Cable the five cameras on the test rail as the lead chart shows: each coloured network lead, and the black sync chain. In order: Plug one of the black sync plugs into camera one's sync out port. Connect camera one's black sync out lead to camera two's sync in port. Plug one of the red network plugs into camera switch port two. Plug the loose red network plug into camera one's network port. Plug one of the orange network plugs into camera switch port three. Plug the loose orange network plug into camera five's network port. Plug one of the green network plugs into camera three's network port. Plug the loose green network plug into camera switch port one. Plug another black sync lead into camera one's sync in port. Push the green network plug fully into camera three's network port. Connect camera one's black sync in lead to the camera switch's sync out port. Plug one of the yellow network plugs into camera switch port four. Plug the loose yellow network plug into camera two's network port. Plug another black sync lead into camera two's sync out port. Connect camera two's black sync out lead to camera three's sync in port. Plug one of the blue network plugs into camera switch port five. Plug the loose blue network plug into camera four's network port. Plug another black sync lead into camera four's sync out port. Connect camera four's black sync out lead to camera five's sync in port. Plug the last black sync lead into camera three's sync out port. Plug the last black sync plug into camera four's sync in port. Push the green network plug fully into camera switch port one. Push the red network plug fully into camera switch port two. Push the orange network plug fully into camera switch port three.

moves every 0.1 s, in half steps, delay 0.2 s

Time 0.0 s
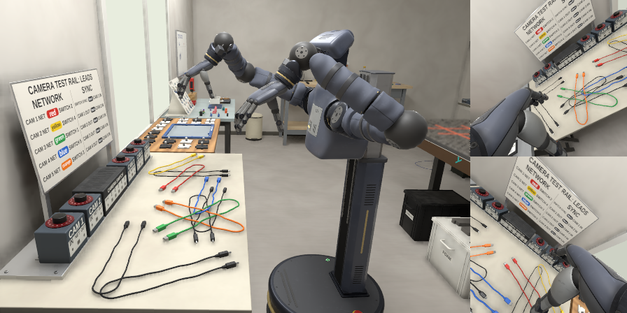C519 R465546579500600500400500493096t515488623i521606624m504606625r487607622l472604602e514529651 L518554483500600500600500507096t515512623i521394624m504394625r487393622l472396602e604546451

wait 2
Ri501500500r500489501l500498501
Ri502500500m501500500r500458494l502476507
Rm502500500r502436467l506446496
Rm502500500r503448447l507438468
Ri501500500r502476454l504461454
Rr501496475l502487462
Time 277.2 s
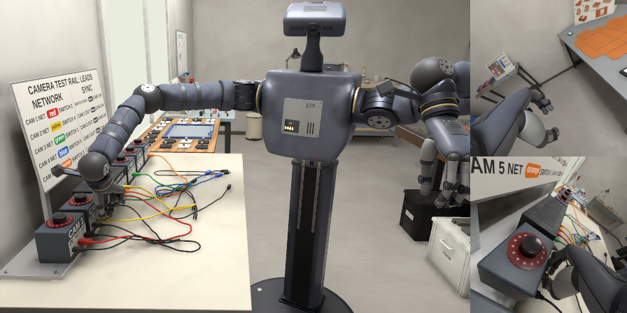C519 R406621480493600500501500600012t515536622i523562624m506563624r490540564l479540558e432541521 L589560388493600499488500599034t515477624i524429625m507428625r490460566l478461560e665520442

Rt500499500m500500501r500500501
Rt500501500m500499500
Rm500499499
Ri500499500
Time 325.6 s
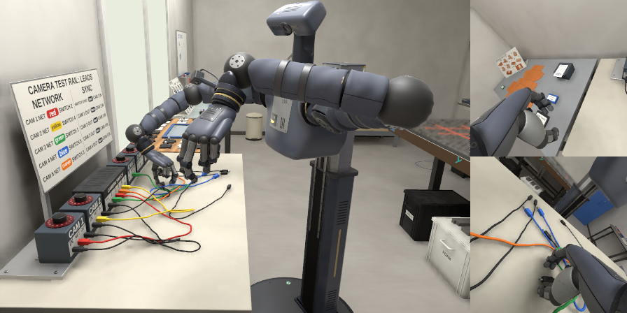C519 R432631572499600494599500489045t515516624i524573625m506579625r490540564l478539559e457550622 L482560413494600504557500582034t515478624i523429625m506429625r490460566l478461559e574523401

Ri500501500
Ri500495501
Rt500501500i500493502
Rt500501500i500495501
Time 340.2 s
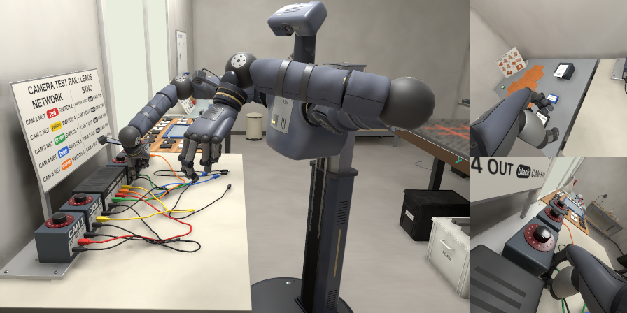C519 R405622563493600505501495600006t514536623i523557625m509557624r490543556l478542551e449540593 L483559413493600504557501582034t515478624i523429625m506429625r490460566l478461559e574523401

R482502496
R482502496t511535482m501483491
hold
R480502497t507535482
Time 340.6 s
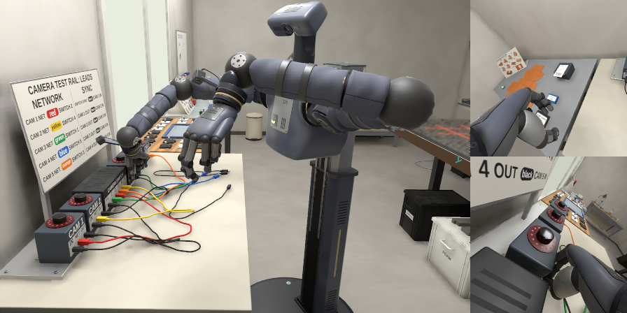C519 R404622563493600505502495600006t512536623i522557625m502557624r490543556l478542551e449541592 L483559413494600504557501582034t515478624i523429625m506429625r490460566l478461559e574523401

hold
hold
hold
R493500499t504519493i499491496m497491496
R504500503t501500500i500499500m500499500
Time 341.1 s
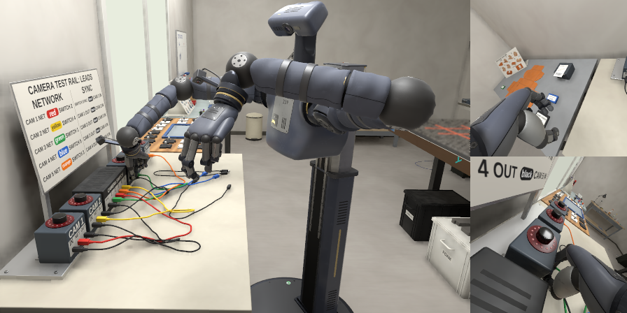C519 R404622563493600505502495600006t512536623i523557625m509557624r490543556l478542551e449541591 L483559413493600504557501582034t515478624i523429625m506429625r490460566l478461559e574523401

R505494502t500499500i500501500m501501500
R504488500t499498500i500503500m501503500
R504476500t499497499i500504499m501503499
R509464500t500494500i500507500m500506500r500499502l500499501
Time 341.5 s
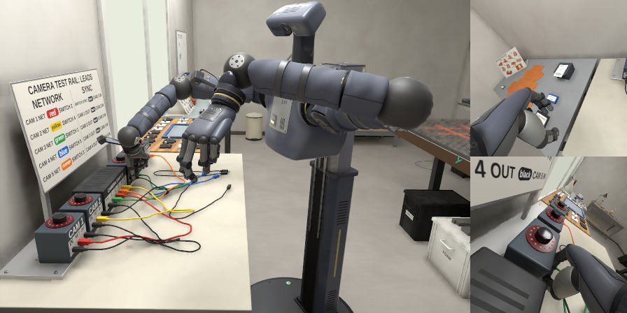C519 R404622563492600505501495600010t512534624i523558625m510558625r490543556l478542551e449540593 L482560413494600504557500582034t515478624i523429625m506429625r490460566l478461559e574523401

R523452501t502494500i500505500m498505500r500500504l501497503
R538442500t503496501i500504501r500499504l501498505
R547434499495500498500r500497504
R547440499492500498500m498501501r500498504l500500502e511456537
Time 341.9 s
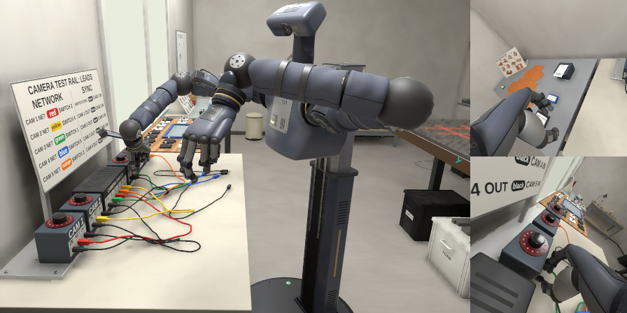C519 R407615563492600505501495600020t512529623i523564625m510564625r490542558l478540552e449535596 L482560413494600504557500582034t515478624i523429625m506429625r490460566l478461559e574523401

R530486500495500498500r500499505l500500502
R509536500497500499500
R500550500r500500502l500500502
R497536499r500500501l500500502
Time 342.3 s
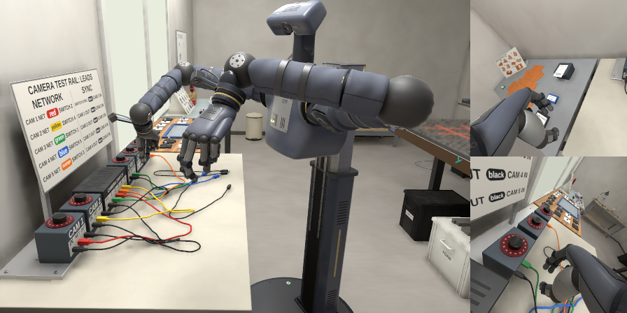C519 R415604563492600501501499600024t514527624i523566626m507566626r490540563l479539556e451528603 L483559413494600504557501582034t515478624i523429625m506429625r490460566l478461559e574522401

R500516500
Rl501500502
hold
R500500500
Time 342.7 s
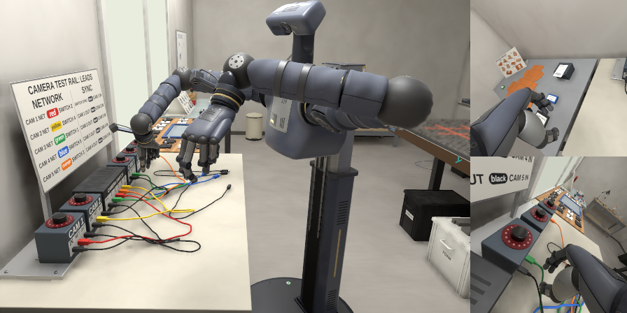C519 R415612563493600501501500600024t514527624i523566626m506566626r490540566l478539559e450532602 L482560413494600504557500582034t515478624i523429625m506429625r490460566l478461559e574523401

R501498502t501496500i501504500m500504500
R514480509500504500500t501495500i501505500m500505500
R531464520500512500500
R548466531500528500500t500498500
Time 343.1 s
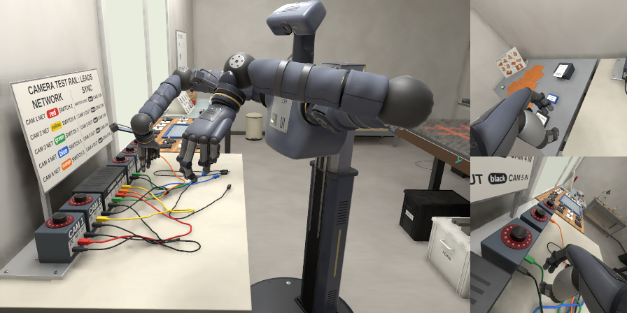C519 R416612563493600500501500600025t515527624i523566626m506567626r490540566l479539560e450532602 L482560413494600504557500582034t515478624i523429625m506429625r490460566l478461559e574522401

R559478538499544498500
R560490540499554498500
R559494538500558500500
R557498538502558499500
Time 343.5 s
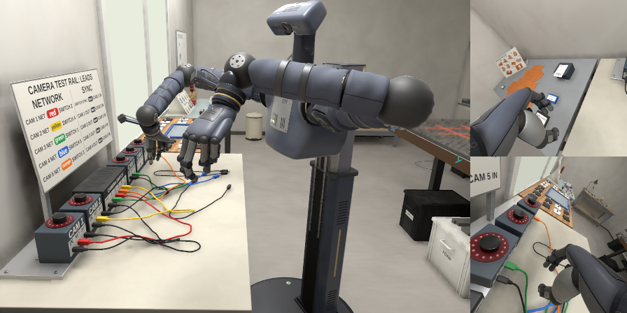C519 R425606569493600501520500598033t515523624i524571626m506571626r490540566l479539560e452529610 L483560413494600504557500582034t515478624i523429625m506429625r490460566l478461559e574522401

R557498538501560497500
R556500536499560498500e521502548
R553500535499560498500
R552500533499562498500
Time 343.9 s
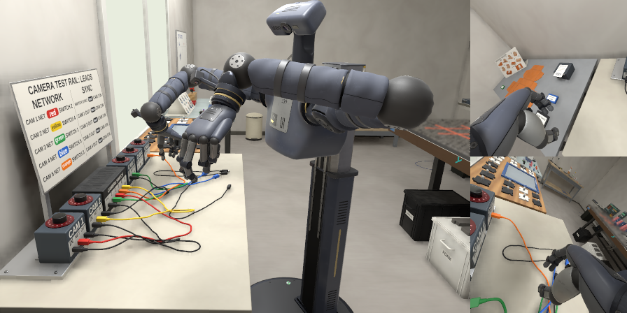C519 R437605577494600504560500580034t515523624i524571626m506571626r490540566l479539560e456531620 L482560413494600504557500582034t515478624i523429625m506429625r490460566l478461559e574523401

R552502533499562498500
R553504535499560498500
R553504535500560500500
R553506535500560500500
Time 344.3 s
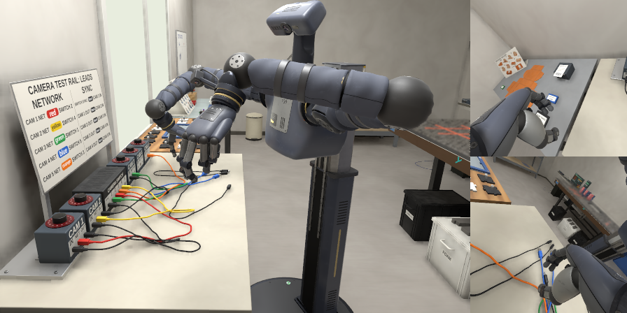C519 R449605585497600506589500546034t515523624i524571626m506571626r490540566l479539560e462532632 L482560413494600504557500582034t515478624i523429625m506429625r490460566l478461559e574523401

R553510535499558498500
R554518537499558498500
R553526535500556500500
R546538530500550500500
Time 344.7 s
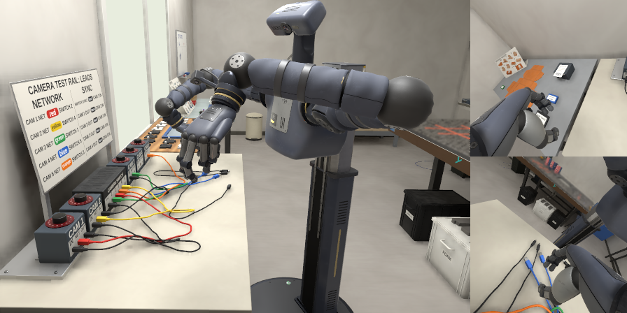C519 R460606592499600507600500503034t515523624i524571626m506571626r490540566l479539560e475536647 L482560413494600504557500582034t515478624i523429625m506429625r490460566l478461559e574523401

R536548524499542498500
R518554513499526498500
R505554504500512500500
R500544500
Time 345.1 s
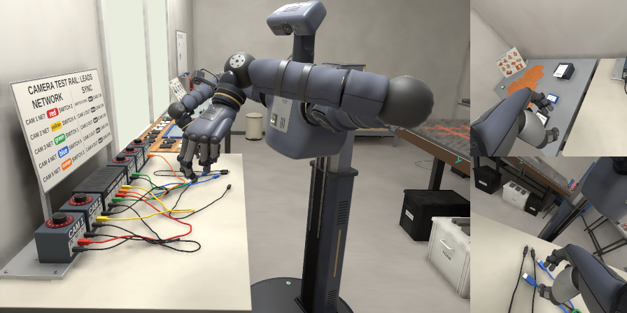C519 R470614599502600506594500466034t515523624i524571626m506571626r490540566l479539560e489540658 L483560413494600504557500582034t515478624i523429625m506429625r490460566l478461559e574523401

R500530500500502500500
R500514500
hold
hold
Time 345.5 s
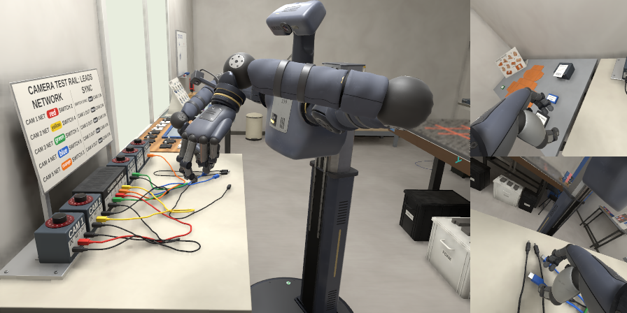C519 R471624599503600506592500460034t515523624i524571626m506571626r490540566l479539560e488542658 L482560413494600504557500582034t515478624i523429625m506429625r490460566l478461559e574523401

hold
R496508502500504500500t500505500i500494500m500494500
R491518505500508500500
R493522504t500505500m500494499
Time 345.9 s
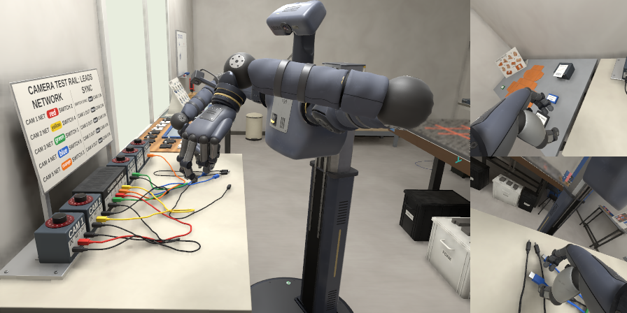C519 R471624599503600506592500460033t515523624i524571626m506571626r490540566l479539560e488542658 L482560413494600504557500582034t515478624i523429625m506429625r490460566l478461559e574523401

R498522501t500501500m500499499
R502518499t500505499i499496499m500496499l500500499
R500516500t500502500i500499500m500499500l500500499
R500512500t500505499i499497499m500498499
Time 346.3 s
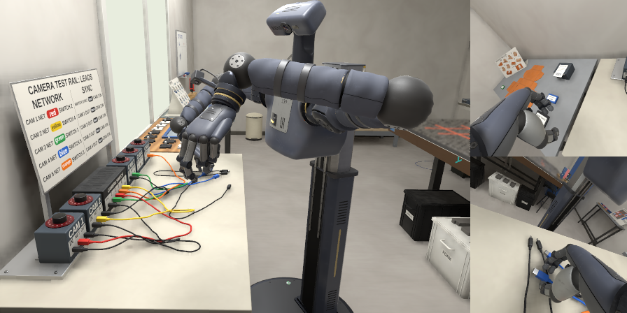C519 R470629600503600506590500457023t515527624i524565626m506565625r490540566l479539560e487543657 L482560413494600504557500582034t515478624i523429625m506429625r490460566l478461559e574523401

R500510500t500500501i500501500m500501500l500500501
Rm500502501l500500501
Rm500502502
Rm500503503
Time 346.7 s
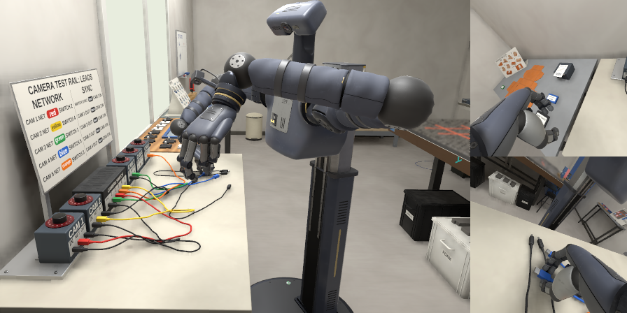C519 R470631600503600506590499457017t515531624i523563625m506562623r490540566l479539560e486543656 L483560413494600504557501582034t515478624i523429625m506429625r490460566l478461559e574523401

hold
Rt500505499i500497500m500500502
Ri500496500m500497501
Rt500505500
Rt500501500m500502501
